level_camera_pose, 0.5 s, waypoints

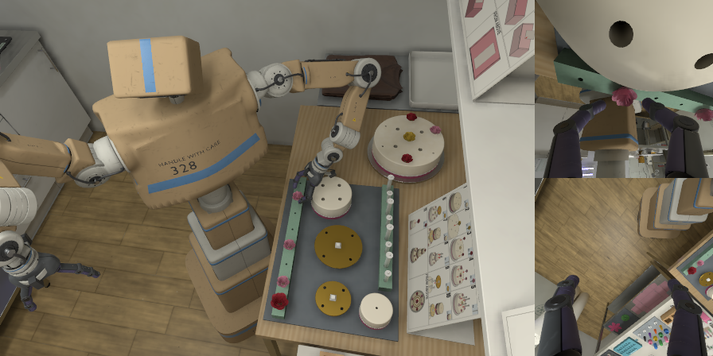R -556 836 328, 0 100 0, 88 0 48, 126, tips 0 -74 146, 0 74 147. L -23 1250 825, -52 84 -13, 25 1 -97, 53, tips 0 35 146, 0 -34 147. Base. Camera 1322, -9 81 58, 99 11 0
R361709332500600500588500548126t500500500i500500500 L494813456448584487525501403053t500500500i500500500 B500500500

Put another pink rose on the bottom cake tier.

L494815456448585487525500403023t500489500i500510500 B500500499
